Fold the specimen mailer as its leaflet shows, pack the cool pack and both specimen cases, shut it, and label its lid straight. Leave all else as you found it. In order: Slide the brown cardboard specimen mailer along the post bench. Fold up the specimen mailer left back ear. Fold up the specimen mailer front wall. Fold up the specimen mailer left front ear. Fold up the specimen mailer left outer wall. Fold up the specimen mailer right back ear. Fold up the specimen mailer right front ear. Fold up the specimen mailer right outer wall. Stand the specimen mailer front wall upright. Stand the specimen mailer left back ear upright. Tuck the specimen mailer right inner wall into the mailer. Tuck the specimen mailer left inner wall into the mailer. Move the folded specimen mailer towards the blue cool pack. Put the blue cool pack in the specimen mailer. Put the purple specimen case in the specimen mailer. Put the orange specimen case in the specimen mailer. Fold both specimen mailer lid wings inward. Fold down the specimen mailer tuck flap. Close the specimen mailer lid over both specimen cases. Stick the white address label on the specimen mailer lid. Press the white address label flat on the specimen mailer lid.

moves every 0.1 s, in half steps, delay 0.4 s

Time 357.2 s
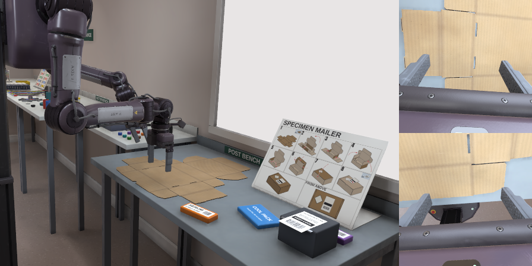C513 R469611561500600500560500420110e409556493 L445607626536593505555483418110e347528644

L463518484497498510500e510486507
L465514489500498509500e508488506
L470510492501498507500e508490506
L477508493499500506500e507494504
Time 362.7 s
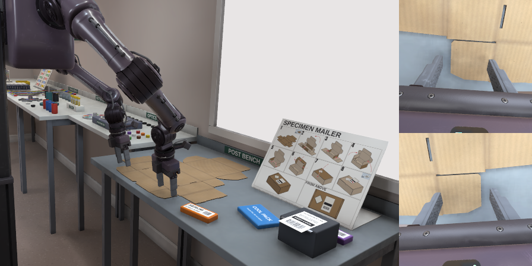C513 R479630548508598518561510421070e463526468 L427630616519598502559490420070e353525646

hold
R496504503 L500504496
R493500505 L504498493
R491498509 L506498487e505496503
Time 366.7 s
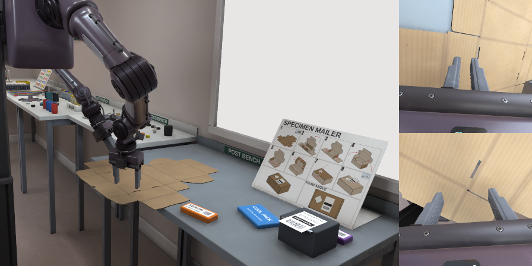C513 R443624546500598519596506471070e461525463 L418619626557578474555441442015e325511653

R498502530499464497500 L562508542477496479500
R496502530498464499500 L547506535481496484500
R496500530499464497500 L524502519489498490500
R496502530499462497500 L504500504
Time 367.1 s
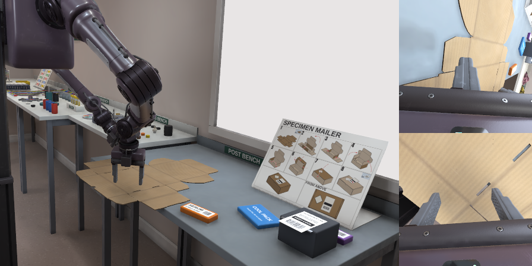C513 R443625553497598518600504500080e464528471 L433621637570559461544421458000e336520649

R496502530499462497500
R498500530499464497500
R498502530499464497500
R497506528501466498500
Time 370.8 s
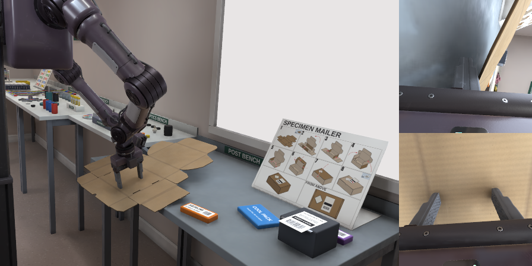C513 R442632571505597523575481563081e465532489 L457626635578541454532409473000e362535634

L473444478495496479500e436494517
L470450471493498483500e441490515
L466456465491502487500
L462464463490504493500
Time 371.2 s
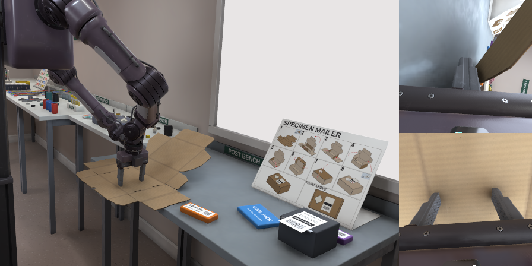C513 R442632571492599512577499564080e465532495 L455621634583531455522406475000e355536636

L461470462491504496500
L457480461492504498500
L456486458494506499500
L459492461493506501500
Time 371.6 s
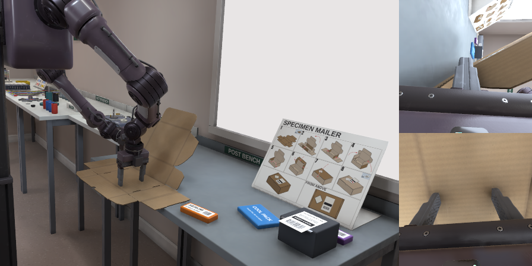C513 R442632571492599512577499564080e465533496 L447610627586519453511402481000e339533640

L465498467495506502500
L481502479
hold
L498502495
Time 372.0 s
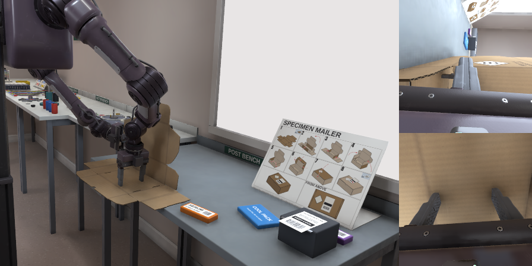C513 R442632571492599512577499564080e465532496 L438606620585516450509402485000e332531640

L501502498500500500500
L517504515511500501500
L534506535522498500500
L543510548531498500500
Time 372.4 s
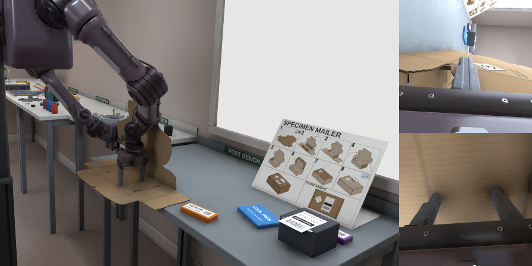C513 R442632571491599511577499564080e465533496 L435606617584515449510401486000e329530641

L541518552535500502500
L536526554537502503500e544488515
L528532547535504502500
L519536543534506504500
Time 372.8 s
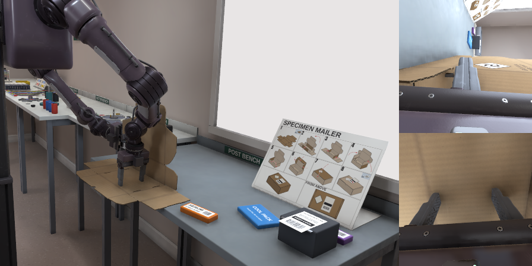C513 R442632571491599511577500564080e465533496 L440607621585521451510404476000e331530642

L505540538535508506500
L492534534534508508500
L479530529534508508500
L468526524534510508500
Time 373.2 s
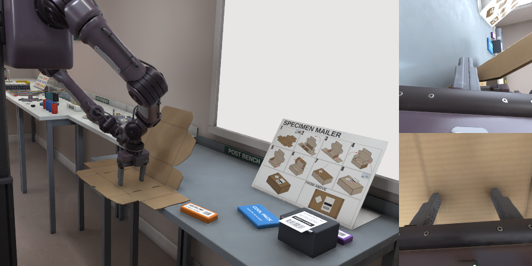C513 R442632571491599511577500564080e465532496 L447613632583534457510414451000e340528644

L461524521534512508500
L461522516532512507500
L463522515532512507500
L472524511533512505500
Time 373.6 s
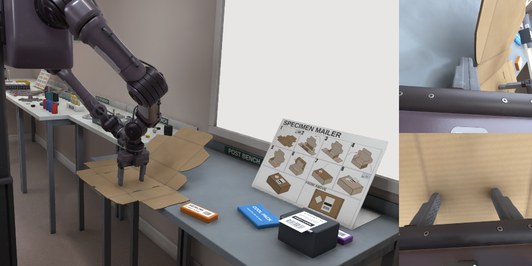C513 R442632571491599511577500564080e465532496 L444621640578549462510430429000e343526646

L481522506533514505500
L485522504533514505500e510488507
L485522504529512505500
L493514501516508504500
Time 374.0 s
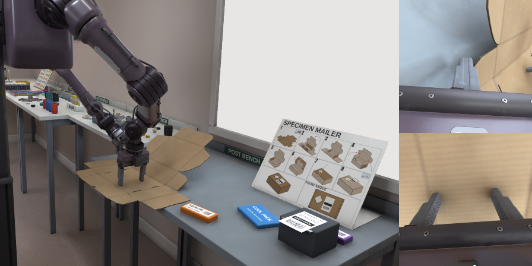C513 R442632571491599511577500564080e465532496 L435626643572562469506451413000e341521649

L498504499506504501500
hold
hold
hold
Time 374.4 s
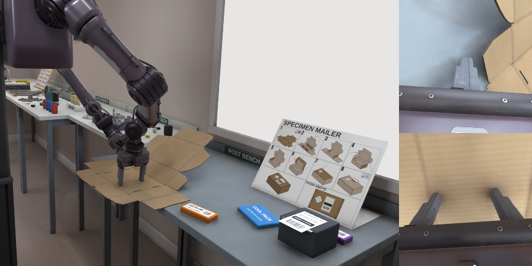C513 R442632571491599511577500564080e465532496 L432630644567570477498471404000e342519651

hold
L502500501
hold
L503500499
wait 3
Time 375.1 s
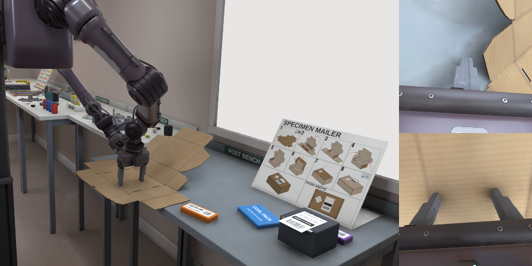C513 R442632571491599511577500564080e465532496 L432630644567571478497472404000e342519651

L513500482
L523498467
L516484459
L498470459
L492460449
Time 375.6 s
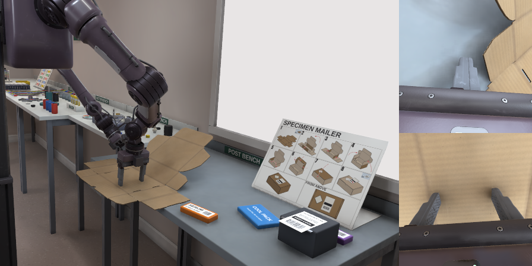C513 R442632571491599511577500564080e465532496 L433630643567571478497472404000e343519650

L493462438
L496464446
L495470448
R498524495502500501500 L502478447e498492504
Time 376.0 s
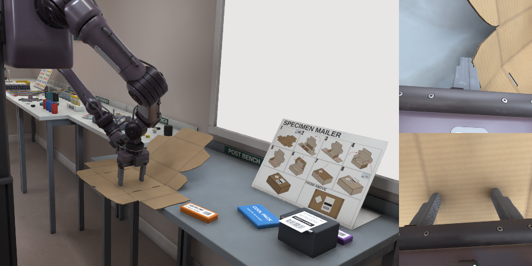C513 R442632571491599511577500564080e465532496 L434626637567571479498473404000e341518651

L509484446
L522492451
L532500458
L538508468
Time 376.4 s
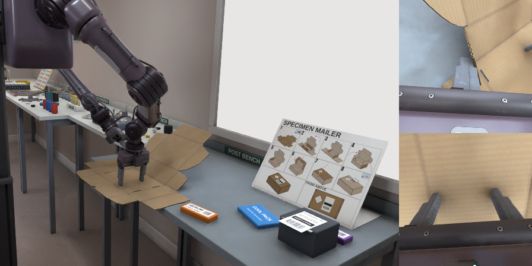C513 R442632571491599511577500564080e465532496 L433619625567571478497473404000e336514653

L540516478
L539518484
L533516488
L521508493
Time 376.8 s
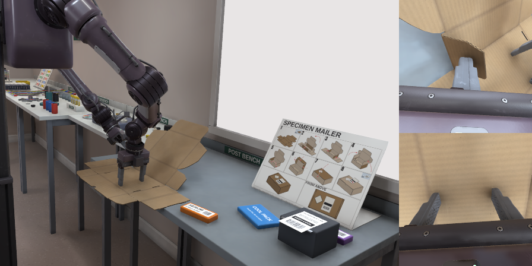C513 R442632571491599511577500564080e465532496 L438618615567571478497472404000e339516652

L504502500
L483496516e491488509
L465494534e476476517
L456492543
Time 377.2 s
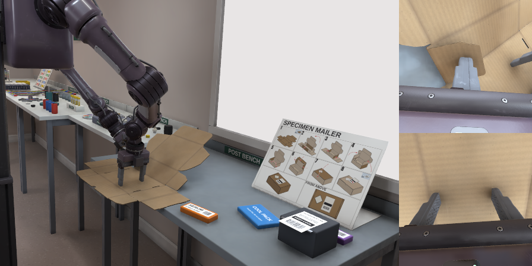C513 R442632571490599512577500564080e465532496 L446621612567571478497472404000e346521649

L452490543
L444490528509500496500
L435492510519502489500
L434496489526502484500
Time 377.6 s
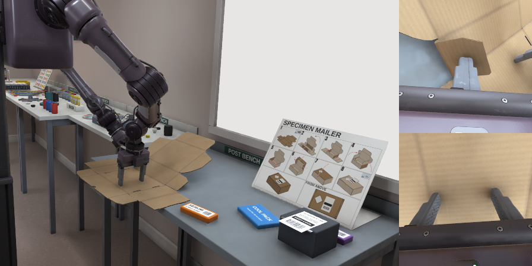C513 R442632571490599512577500564080e465532496 L441620617567571478497472404000e345519651

R498522495 L440498472529502483500
R501508498 L444500452528502485500
R507494504 L446502437525502486500e482524482
R520490514 L451504419515502492500e495532479
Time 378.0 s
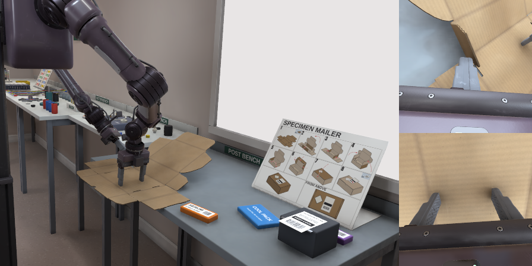C513 R442632571490599512577500564080e465532496 L428618622571569484495482402000e333514653

R530492524 L459504408506500496500e501536476
R534498526 L463506403
R532502525 L464508402
R517508515 L467508401
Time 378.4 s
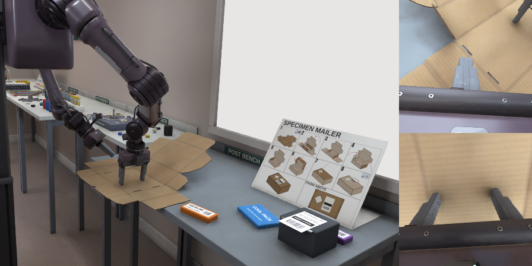C513 R444631572491599511577500564080e466532496 L415619611577563495492502400000e326518649

R505516503 L466508402
R501518498 L465512404e510550454
R499524497 L466520407
L473542424
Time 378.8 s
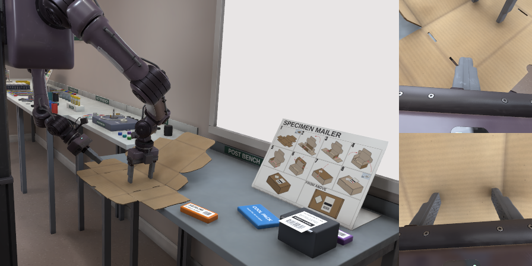C513 R451631578490599512577500564080e466531501 L408620590578563496493503400000e326526643

L477562444
L482560464
L487548478
L494526490
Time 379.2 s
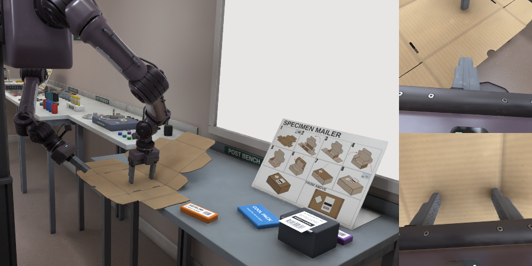C513 R451632578490599512577500564080e466531503 L400623569578562496493503400000e327537632

L499508497
R499524497
hold
hold
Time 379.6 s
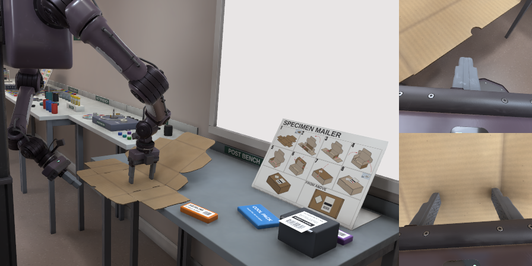C513 R451632578490599512577500564080e466532503 L396635562578562496493503400000e328546620

hold
L499502502
hold
L501500503
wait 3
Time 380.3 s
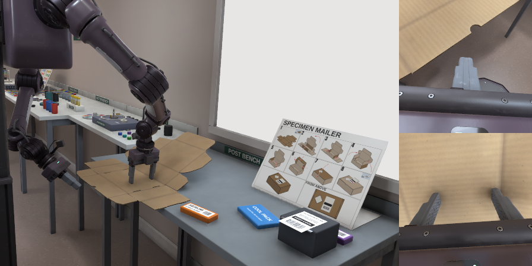C513 R451632578490599511577500564080e466532503 L396636562578562496493503400000e328546620

L521506513e516500508
L540510522
L549502527
L546490525500502500500
L538470523
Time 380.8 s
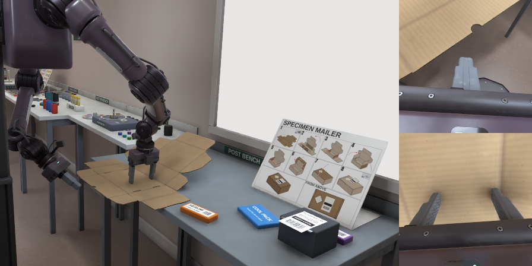C513 R451632578491599511577500564080e466532503 L396636562578562496493503400000e328546620

L540450522
L540440522e507478535
L542440523e510476534
L543448526
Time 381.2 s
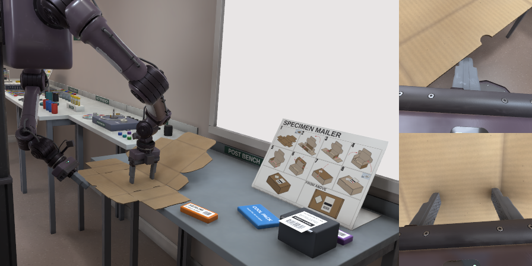C513 R452632579491599512577500564079e466532503 L404636566577563495491503400000e331545624

L542458528
L546468532
L549478536
L547488535
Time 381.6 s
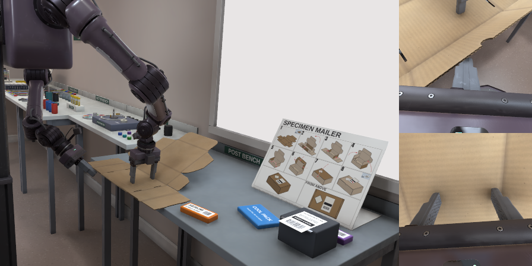C513 R452632579491599512577500564079e466531503 L410624570578563495492503400000e332540631

L540496531
L528500521e514496507
L509498509e509498504
L481500497
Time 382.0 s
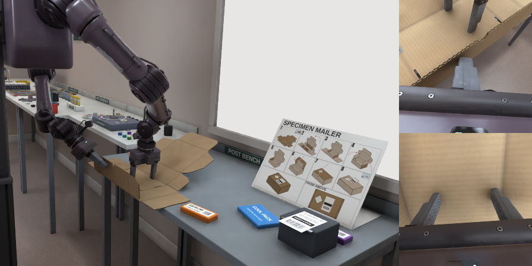C513 R452632579491599512577500564079e466531503 L419619577578563495491503400000e333536636

L456504494
L430516496
L417526505
L418534526
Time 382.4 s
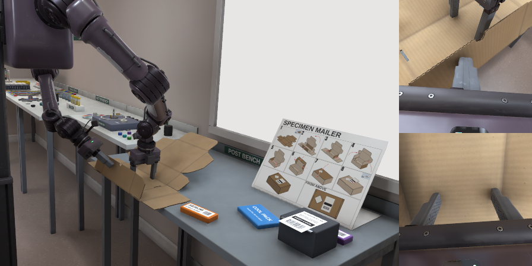C513 R452632579491599512577500564079e466531503 L422619580578562495491503400000e335534638

L425536538e472486506
L432536546e478484509
L438536547e479486507
L446530540e483490503
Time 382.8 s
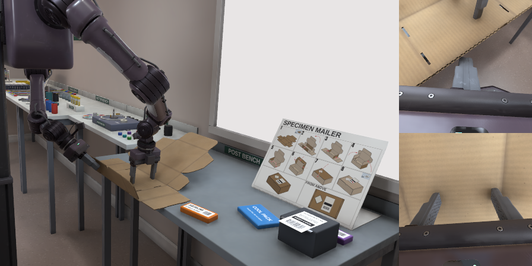C513 R452632579491599512577500564079e466532503 L407623580578562495492503400000e329534637

L459522529
L479512516
hold
hold
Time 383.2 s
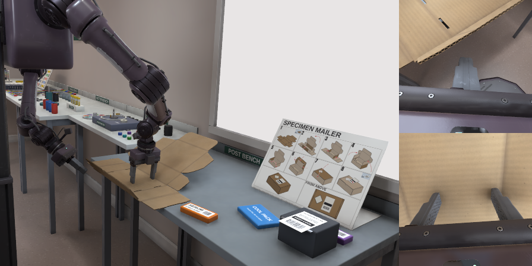C513 R452632579491599512577500564079e466532503 L392631591578562495492503400000e323531638

hold
hold
hold
L501500498
hold
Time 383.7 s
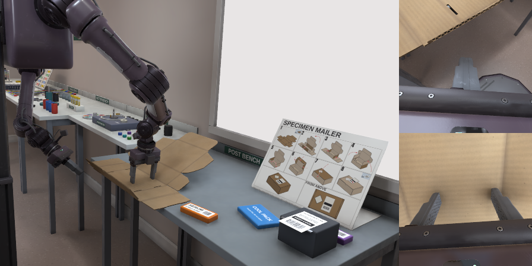C513 R452632579491599512577500564079e466531503 L388633594578562495492503400000e321530638

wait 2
L513486511
L523474525500502500500
L530470533500504500500
L530470533500504500500
L532470530
L537472525500502500500
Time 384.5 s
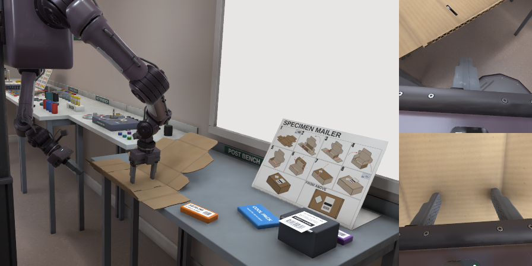C513 R452632579491599512577500564079e466531503 L389632594578562495492503400000e321529639

L543472517
L546472510
L547476495e520496510
L547480481e526504506
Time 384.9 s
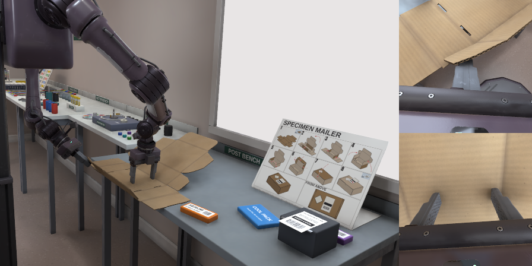C513 R452632579491599511577500564079e466531503 L396626601578562494489503401000e321522644

L542484470
L531490460
L521498454
L515502456
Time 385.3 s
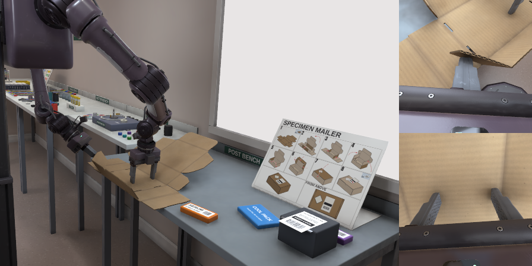C513 R452632579491599511577500564079e466531503 L405620603578562493489503401000e323520647

L511504461
L507506463
L505504476
L498502495
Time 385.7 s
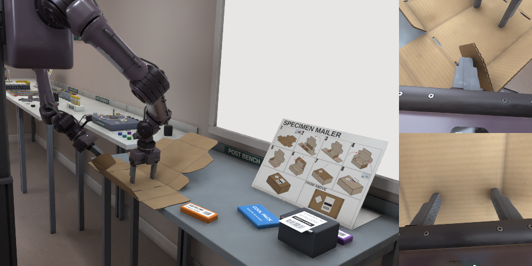C513 R452632579491599511577500564079e466531503 L413618595578562493489503401000e328525645

L485500521
L471500544e481470520
L461502556e477466520
L453508557503496499500e471472512
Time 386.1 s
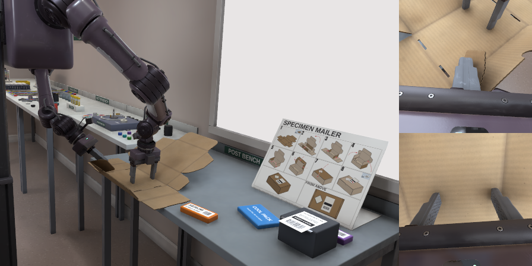C513 R452632579491599512577500564079e466531503 L415619589578562493489503401000e330528643

L439530541511488496500
L430554523518480496500
L439574510518480496500
L462580508515484496500
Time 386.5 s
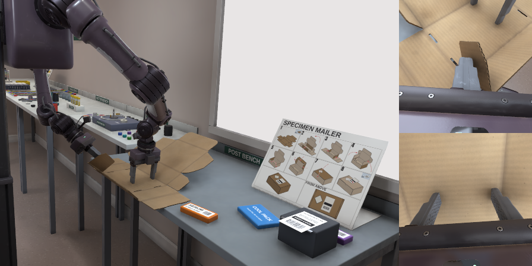C513 R452632579491599512577500564079e466532503 L408619598578562494489503401000e324522646

L503564517
L533536528503496499500e529520488
L536494527
L521460517
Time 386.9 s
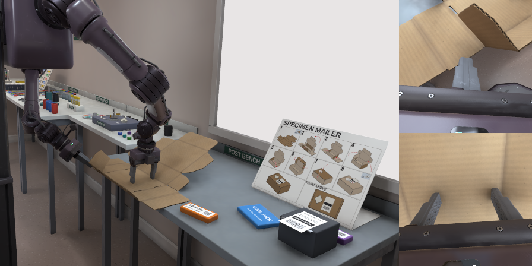C513 R452632579491599511577500564079e466532503 L396630603580560509501513401000e322530639

L513442506
L516434499
L522434487
L529440474
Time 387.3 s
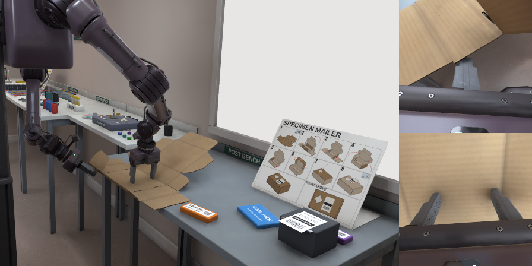C513 R452632579491599512577500564079e466531503 L399638608580558514505517402000e326535635

L535452462e513500506
L539464454e521512497
L538478452e524520488
L533490456
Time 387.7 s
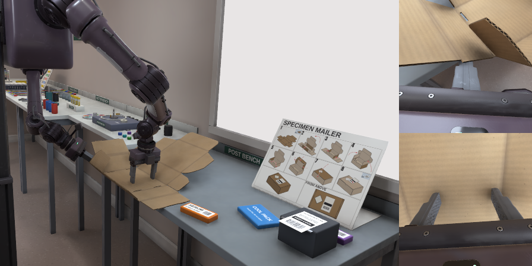C513 R452632579491599512577500563080e466532503 L402625607579559514505517402000e323528641

L519496471
L503498490
L482502513
L462506530
